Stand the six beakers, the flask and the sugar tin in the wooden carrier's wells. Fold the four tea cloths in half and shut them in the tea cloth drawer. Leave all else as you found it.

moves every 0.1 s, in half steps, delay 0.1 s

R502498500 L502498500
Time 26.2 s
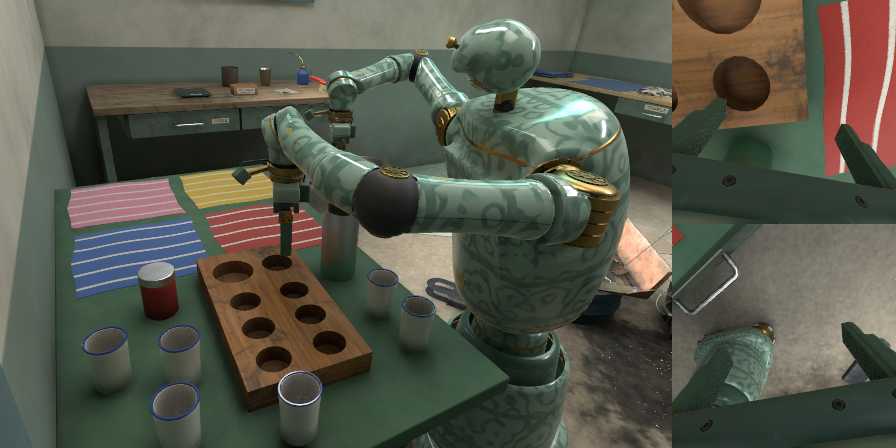C527 R506606553500600501489499599110e563538595 L479607443499600500489500599110e519557383

E504490
E512465
R500500500 E524431
E534401
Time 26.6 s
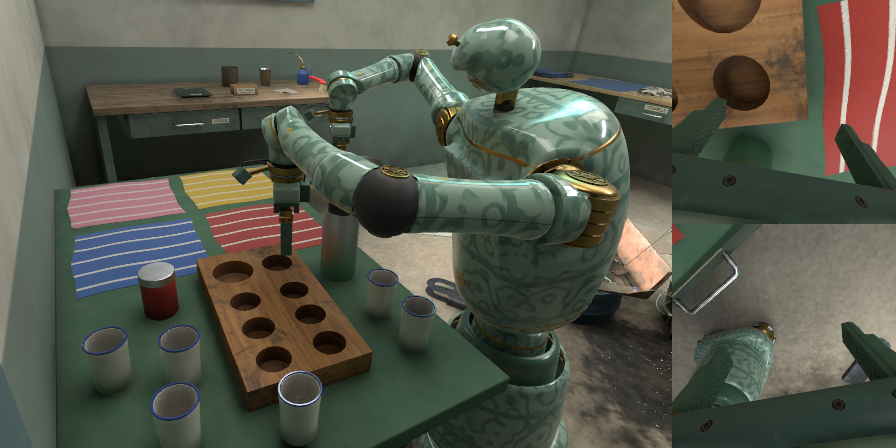C527 R506606553500600501489499599110e563538595 L479607443499600500489500599110e519557383

E539386
E538391
E530415
L500500500
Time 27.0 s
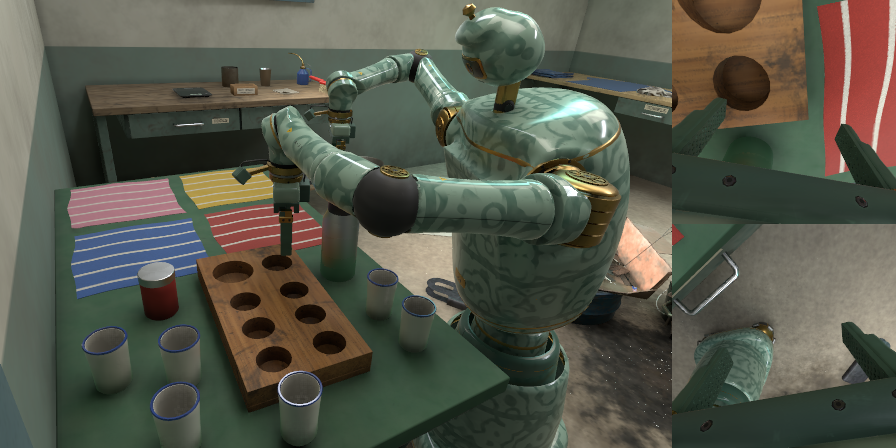C527 R506606553500600501489499599110e563538595 L479607443499600500489500599110e519557383

hold
hold
hold
hold
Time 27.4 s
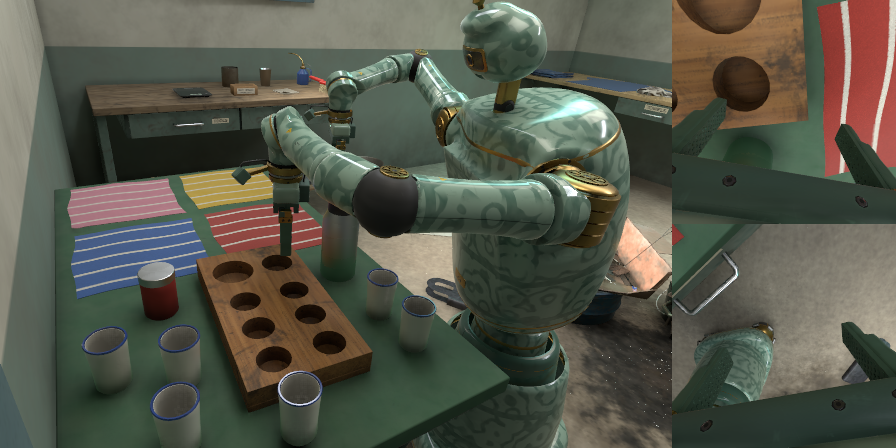C527 R506606553500600501489499599110e563538595 L479607443499600500489500599110e519557383

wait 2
E495501
E476504
E445510
E410516
E380522
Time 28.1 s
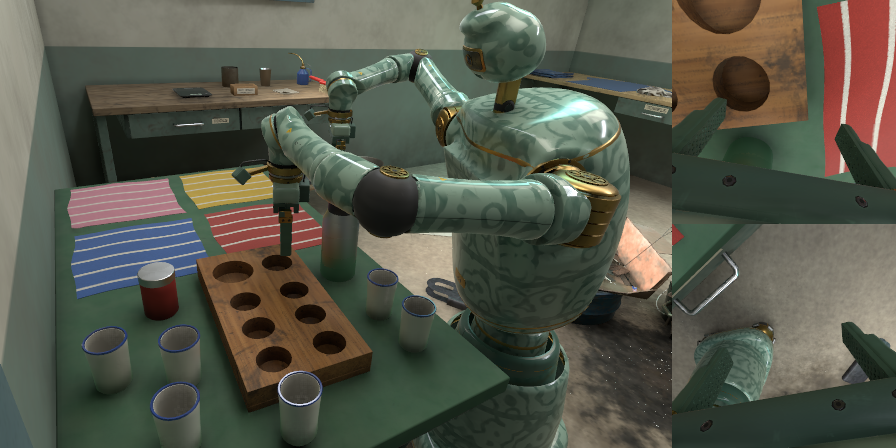C527 R506606553500600501489499599110e563538595 L479607443499600500489500599110e519557383

E363525
E361525
E374523
E401518
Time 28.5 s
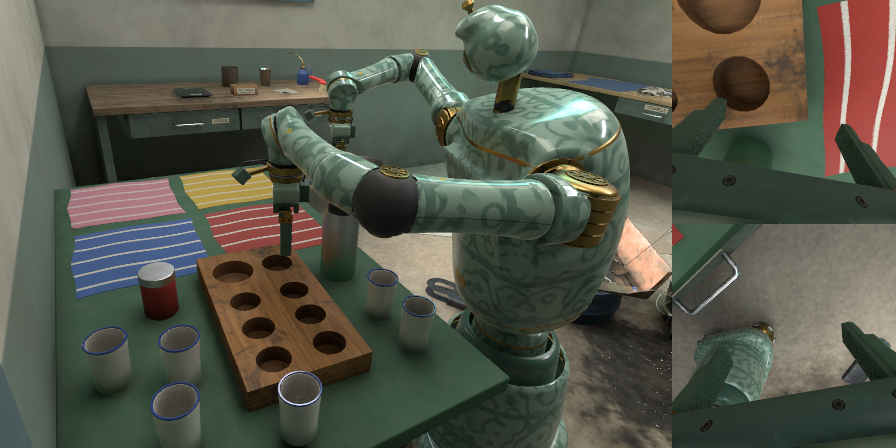C527 R506606553500600501489499599110e563538595 L479607443499600500489500599110e519557383

E437511
hold
hold
hold
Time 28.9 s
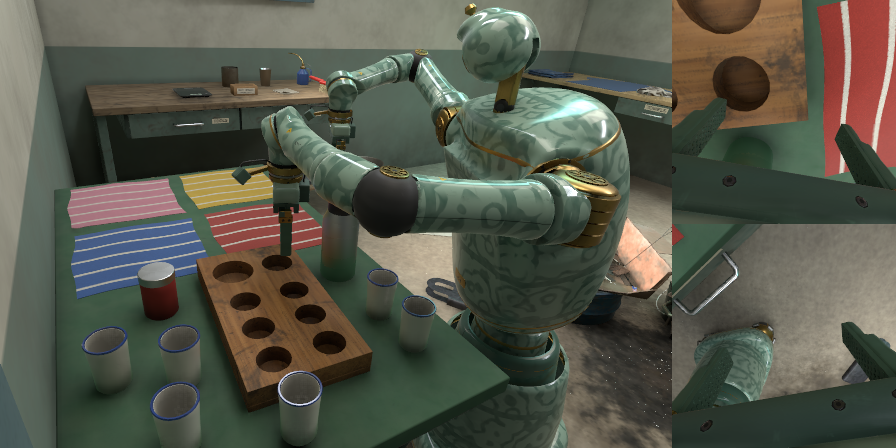C527 R506606553500600501489499599110e563538595 L479607443499600500489500599110e519557383

hold
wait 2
E501500
E511501
E532502
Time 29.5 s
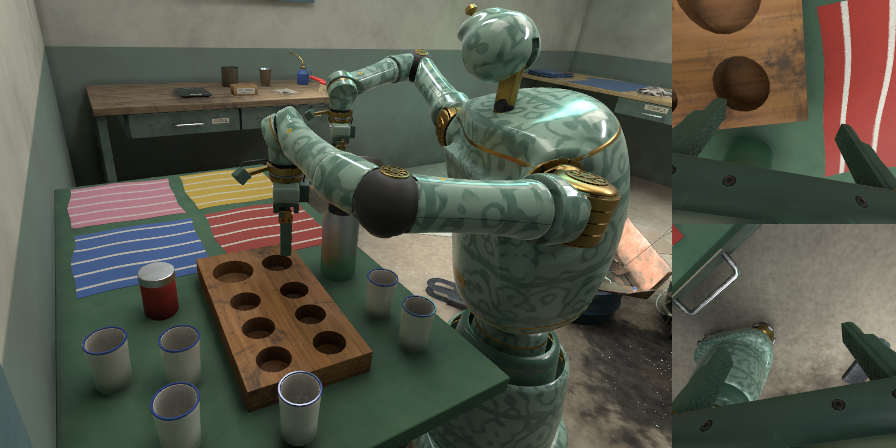C527 R506606553500600501489499599110e563538595 L479607443499600500489500599110e519557383

E562503
E593504
E621505
E644505
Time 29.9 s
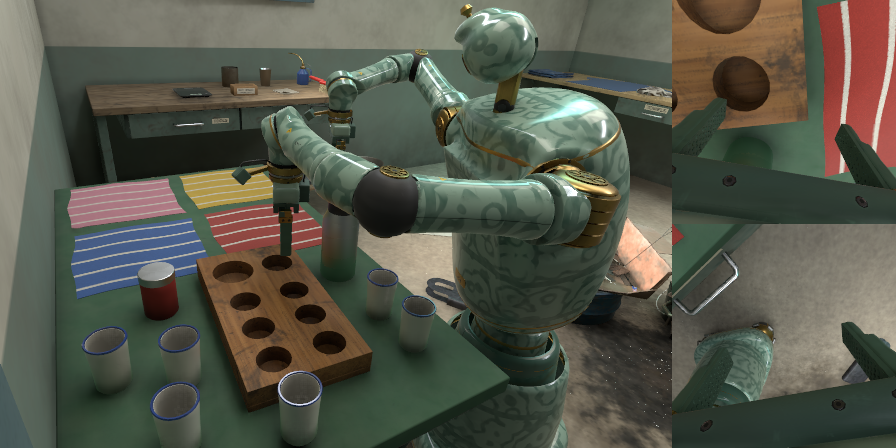C527 R506606553500600501489499599110e563538595 L479607443499600500489500599110e519557383

E660506
E670507
E671507
E665507
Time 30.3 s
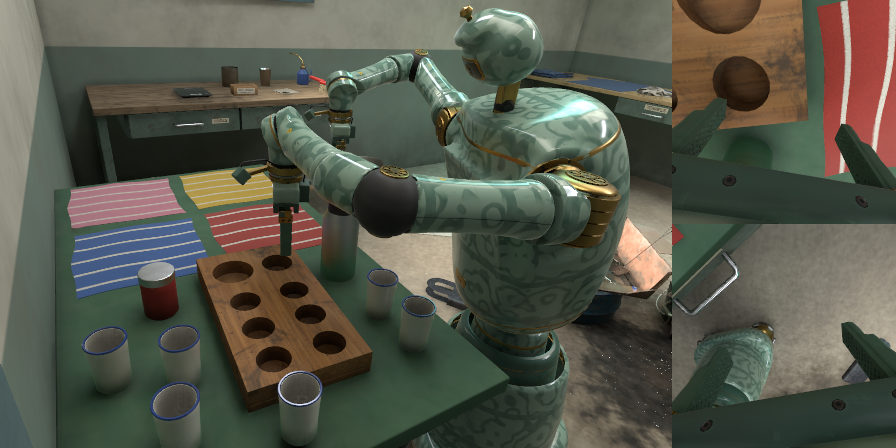C527 R506606553500600501489499599110e563538595 L479607443499600500489500599110e519557383

E650506
E630505
E603504
E571503
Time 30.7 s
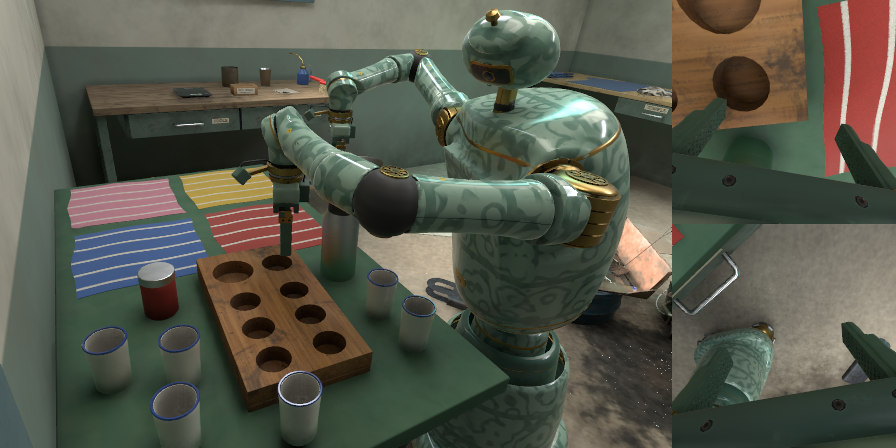C527 R506606553500600501489499599110e563538595 L479607443499600500489500599110e519557383

hold
hold
hold
hold
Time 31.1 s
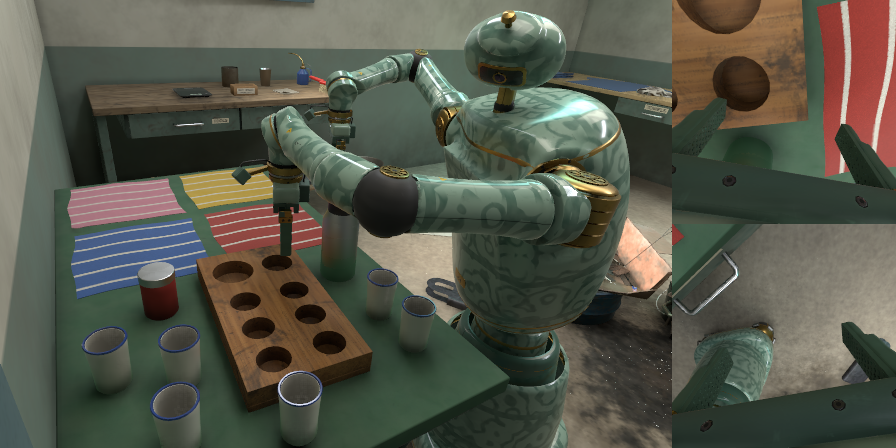C527 R506606553500600501489499599110e563538595 L479607443499600500489500599110e519557383

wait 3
R502496499 L502496499
R502488499e504474495 L502486499e506478501
R503474501e507450488 L503472501e512458504
R504460499e507432485 L504458502501500502500e517444508
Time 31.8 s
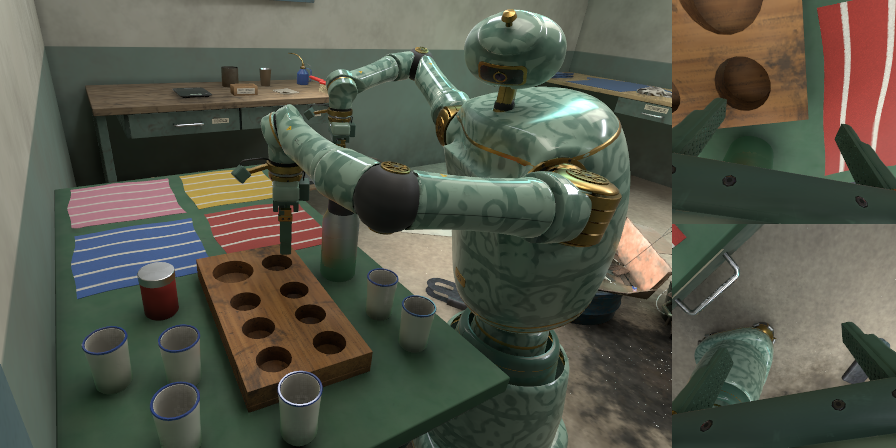C527 R506604553500600501489499599110e563536594 L479605443499600500489500599110e519556383

R504450499499500503500e507428485 L504450499e518440509
R503442501e510424486 L502440499e520436511
R503448501e505432487 L503446501498500501500e518444512
R502454499e501440487 L501456502e516452513
